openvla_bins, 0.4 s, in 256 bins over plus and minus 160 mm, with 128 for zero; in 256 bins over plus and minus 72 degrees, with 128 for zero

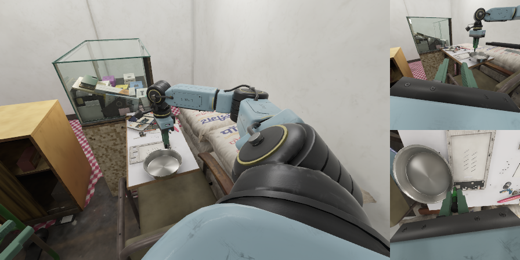R -123 42 700, 0 82 57, -45 -51 74, 12. L -363 205 342, 18 -56 81, 95 31 0, 30. Camera 1236, 0 -82 -57

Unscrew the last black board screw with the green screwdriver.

128 128 128 128 68 87 1 128 128 128 128 128 128 71
